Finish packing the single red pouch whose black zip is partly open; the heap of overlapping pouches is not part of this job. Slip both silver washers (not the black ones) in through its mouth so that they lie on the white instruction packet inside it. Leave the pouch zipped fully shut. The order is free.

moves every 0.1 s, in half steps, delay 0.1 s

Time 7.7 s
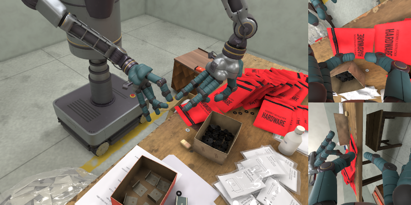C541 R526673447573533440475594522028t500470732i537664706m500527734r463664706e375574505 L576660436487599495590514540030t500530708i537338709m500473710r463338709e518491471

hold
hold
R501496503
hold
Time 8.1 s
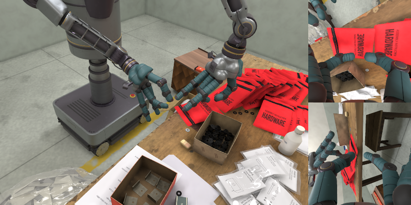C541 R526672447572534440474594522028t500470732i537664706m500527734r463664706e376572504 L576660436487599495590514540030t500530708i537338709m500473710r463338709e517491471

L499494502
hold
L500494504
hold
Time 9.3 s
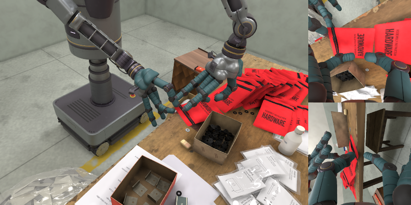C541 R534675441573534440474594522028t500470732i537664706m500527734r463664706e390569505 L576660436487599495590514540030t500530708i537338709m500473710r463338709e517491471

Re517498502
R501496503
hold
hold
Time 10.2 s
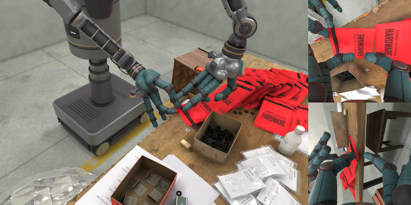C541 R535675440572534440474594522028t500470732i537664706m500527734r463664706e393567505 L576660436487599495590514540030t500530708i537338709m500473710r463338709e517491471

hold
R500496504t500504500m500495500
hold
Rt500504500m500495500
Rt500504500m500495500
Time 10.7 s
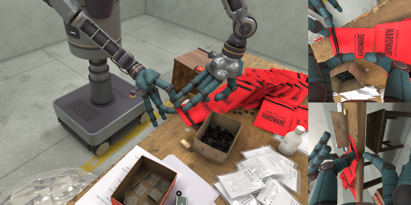C541 R535675440572534440474594522021t500473732i537664706m500523735r463664706e393567505 L576660436487599495590514540030t500530708i537338709m500473710r463338709e517491471

Rt500504500m500495500
Rt500504500m500495500
Rt500504500m500495500
Rt500504500m500495500
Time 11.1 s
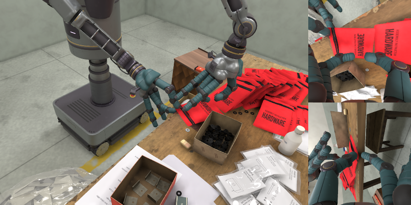C541 R535675440572534440474594522011t500478732i537664706m500517735r463664706e393567505 L576660436487599495590514540030t500530708i537338709m500473710r463338709e517491471

Rt500504500m500495500
Rt500504500m500495500
Rt500504500m500495500
Rt500504500m500495500
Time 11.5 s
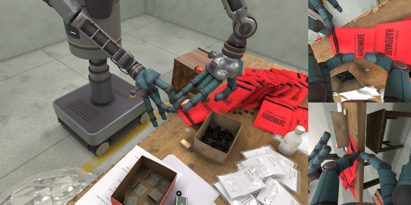C541 R535675440572534440474594522001t500482732i537664706m500511735r463664706e393567505 L576660436487599495590514540030t500530708i537338709m500473710r463338709e517491471

Rt500505500m500494500
hold
Rt500503499m500494498
Rt500508496i500494505m500487494r500494505
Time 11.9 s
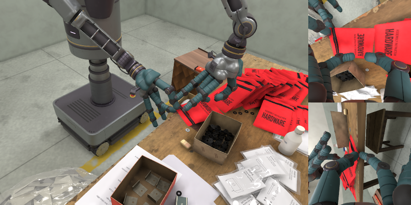C541 R535675440572534440474594522000t500483733i537664706m500510737r463664706e393567505 L576660436487599495590514540030t500530708i537338709m500473710r463338709e517491471

Rt500512495i500490508m500481491r500490508
R496496500t500514494i500490508m500480490r500490508 L499502502t500505499m500495500
R487496500i500490508m500480491r500490508e507494499 L496514503499500497500t500507499m500493500
R480496499i500490507r500490507e508486498 L493524501t500506500
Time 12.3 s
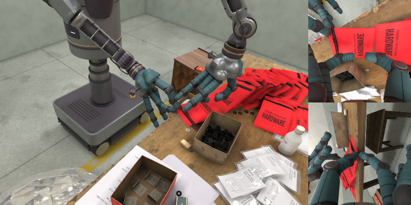C541 R535675440572534440474594522000t500483733i537654714m500509736r463654714e392567505 L576661436487599495590514540034t500532708i537338709m500470710r463338709e517491471

R480496496i500489507r500489507e508486498 L491526500499498497500
R480496496i500489507r500489507e504490497 L492526502500498496500
R479498498i500489506r500489506e496496498 L494526503t500501500
R479496498i500489506r500489506e492500498 L495518502
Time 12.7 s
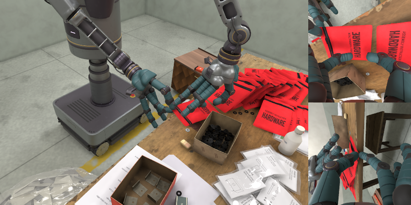C541 R530675439572534440474594522000t500483733i537641723m500509736r463641723e392564504 L574668436489599495590511541043t500536708i537338709m500466710r463338709e517494469

R481496497i500489506r500489506e492502498 L499506502499500497500
R485496499i500492505r500492505e494502499
Ri500492504r500492504e499504502 L498494504
hold
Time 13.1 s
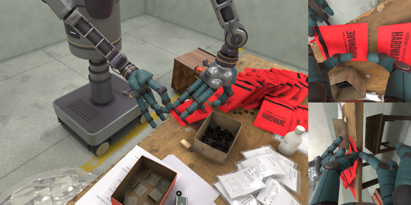C541 R527675438572534440474594522000t500483733i537629730m500509736r463629730e389563503 L574670436491599495590510541044t500537708i537338709m500466710r463338709e517496468

hold
hold
Ri500499501
L498498504
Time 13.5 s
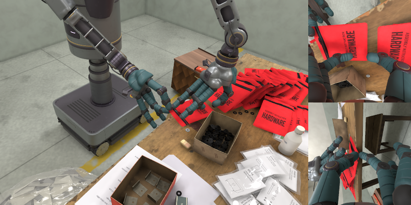C541 R527675438572534440474594522000t500483733i537625732m500509736r463625732e389563503 L574670436491599495591510541044t500537708i537338709m500466710r463338709e517496468

L499506511500494500500
L498514517500486500500
L499518520500484500500
L499520520499486502500
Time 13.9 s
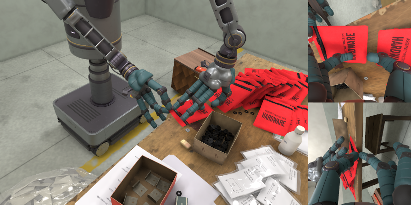C541 R527675438572534440474594522000t500483733i537624732m500509736r463625732e389563503 L574672438491599495587510547044t500537708i537338709m500466710r463338709e517497468

L497518514
L496514507500498500500
L490514502m500499501
L485514499
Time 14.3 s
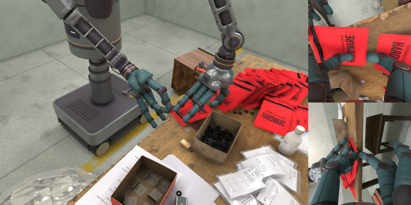C541 R527675438572534440474594522000t500483733i537624732m500509736r463625732e389563503 L574675439491599494585510552042t500536706i537338709m500466709r463338709e518498468

L481512497t500501502m500498502
L478508495502500501500t500501503m500498503
L480500496505502496500m500497503
R499496502 L483490498506502492500t500501503m500496504
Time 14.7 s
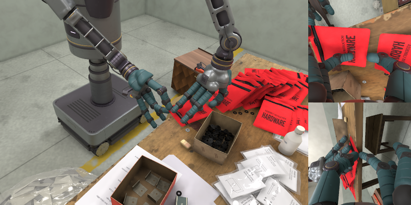C541 R527675438572534440474594522000t500483733i537624732m500509736r463625732e389563503 L572675438493600496585508552042t500537707i537338709m500467709r463338709e516498467

L488482498506500489500
L493476501507500488500t500499500m500496503
L493474501508500489500t500499499
L492476498507500490500m500499500
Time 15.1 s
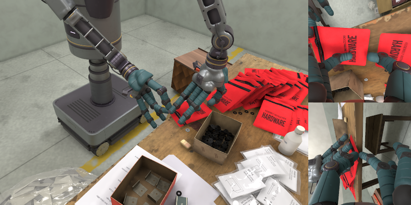C541 R527675438572534440474594522000t500483733i537624732m500509736r463625732e389563503 L570672438501600500585499552046t500538709i537338709m500464712r463338709e509494462

L496484498m500502498
hold
hold
L501496503
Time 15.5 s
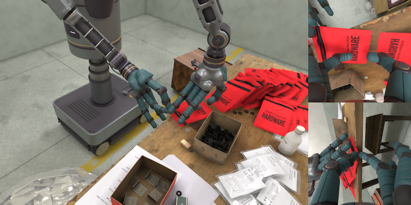C541 R527675438572534440474594522000t500483733i537624732m500509736r463625732e389563503 L569670438504600503585495552045t500537708i537338709m500465711r463338709e503492459

hold
hold
hold
L500496504
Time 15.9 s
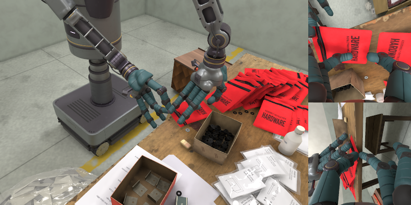C541 R526675438572534440474594522000t500483733i537624732m500509736r463625732e389563503 L569669437504600503585495552044t500537708i537338709m500465711r463338709e503492459

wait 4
L501496503
hold
hold
hold
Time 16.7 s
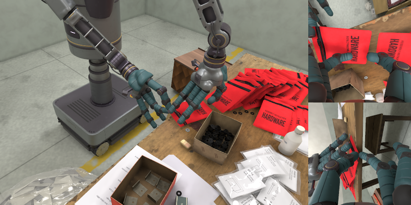C541 R527675438572534440474594522000t500483733i537624732m500509736r463625732e389563503 L569669438504600503585495552044t500537708i537338709m500465711r463338709e503492459

hold
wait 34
L485488485499498502500t500495500i500498498m500505500r500498498
L471482466499494506500
L456478442502490510500m500505500
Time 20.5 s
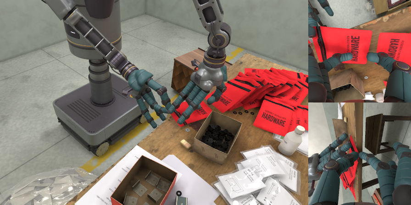C541 R527675438572534440474594522000t500483733i537624732m500509736r463625732e389563503 L568669436503600503585496552042t500537708i537338709m500466711r463338709e502492459

R499496502 L447480429502488513500t500497500m500504500
L444490413502488508500t500497500
L448504411503488506500t500498498i500498498m500506498r500498498e465554463
L453516409503488504500t500499499i500496497m500501500r500496497e471566464
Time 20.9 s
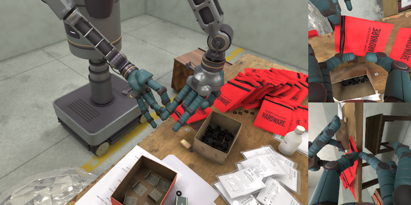C541 R527675438572534440474594522000t500483733i537624732m500509736r463625732e389563503 L558665421496600504580501560032t500532709i537339710m500472711r463339710e495495453

L463520417504488502500t500498498i500497497m500505498r500497497e476570469
R501496503 L471518435502492501500t500499501i500497497m500498501r500497497
L481510456500496500500i500498498r500498498
L492504482t500500501
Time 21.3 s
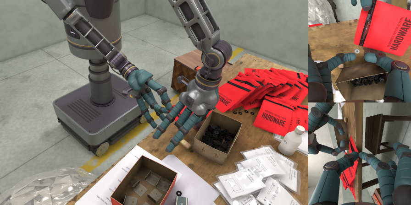C541 R527675438572534440474594522000t500483733i537624732m500509736r463625732e389563503 L550670403493599507575500567027t500530707i537337708m500475710r463337708e488507447

R500496504 L496498495496500500500
hold
hold
hold
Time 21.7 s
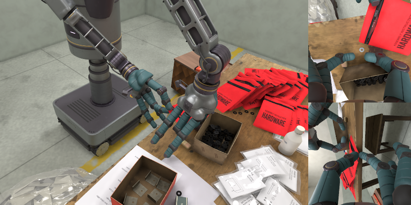C541 R527675438572534440474594522000t500483733i537624732m500509736r463625732e389563503 L548671400493600507574501567029t500530708i537336706m500473711r463336706e487509446

hold
R499496502
hold
L501502507
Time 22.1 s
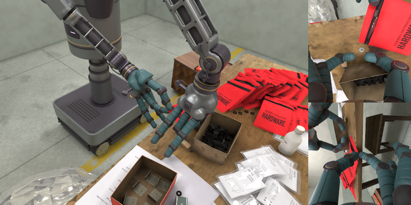C541 R526675438572534440474594522000t500483733i537624732m500509736r463625732e388563503 L548671400493600506574501567029t500530708i537336706m500473711r463336706e488509446

L500512513498500499500
R501496503 L500516516
L500514513
L501510507
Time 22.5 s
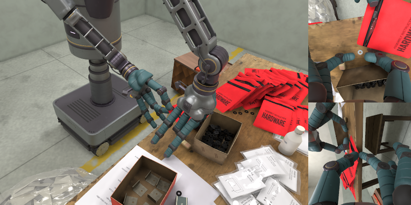C541 R527675438572534440474594522000t500483733i537624732m500509736r463625732e388563503 L548674402493600506574501567029t500530708i537336706m500473711r463336706e488510446

L500508504
L499506502
hold
Lt500501501
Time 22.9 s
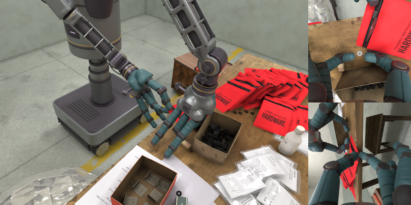C541 R526675438572534440474594522000t500483733i537624732m500509736r463625732e389563503 L549675403494600505574501567029t500529707i537336706m500473710r463336706e488511446

L499504502499500502500
hold
hold
L498504504t500496501m500504501
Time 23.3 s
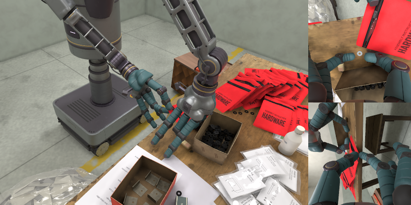C541 R527675438572534440474594522000t500483733i537624732m500509736r463625732e389563503 L549676403493600505574502567028t500529707i537336706m500473710r463336706e489511446

hold
Lm500504501
L498504504t500497501m500504501
Lm500504501
